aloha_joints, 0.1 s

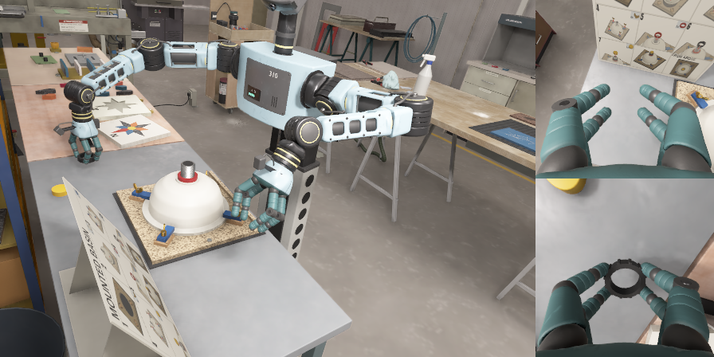R joints 88 46 -107 63 -84 73 -79, 570 -366 57, 0 -1 -100, 9 -100 1, 38, tips 19 -26 130, 19 28 131, -19 27 131, -19 -26 131. L joints -37 103 35 110 -102 52 -55, 555 382 231, 61 -1 -79, -1 -100 0, 38, tips 18 27 131, 19 -27 131, -19 -27 131, -19 27 130. Torso joints 774. Base. Camera 1048 807 712, -68 -54 -50, -67 73 13
[-0.639, 1.795, 0.618, 1.928, -1.778, 0.901, -0.958, 0.34, 0.018, 0.027, 0.131, 0.019, -0.027, 0.131, -0.019, -0.027, 0.131, -0.019, 0.027, 0.130, 1.529, 0.811, -1.860, 1.098, -1.459, 1.268, -1.387, 0.34, 0.019, -0.026, 0.130, 0.019, 0.028, 0.131, -0.019, 0.027, 0.131, -0.019, -0.026, 0.131, 0.774, 0.000, 0.000, 0.000]

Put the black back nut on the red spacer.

[-0.639, 1.796, 0.618, 1.927, -1.777, 0.901, -0.958, 0.34, 0.018, 0.027, 0.130, 0.019, -0.027, 0.131, -0.019, -0.027, 0.130, -0.019, 0.027, 0.131, 1.595, 0.820, -1.846, 1.286, -1.484, 1.333, -1.532, 0.21, 0.018, 0.003, 0.118, 0.019, -0.017, 0.107, -0.019, -0.017, 0.107, -0.019, 0.016, 0.107, 0.774, 0.000, 0.000, 0.000]
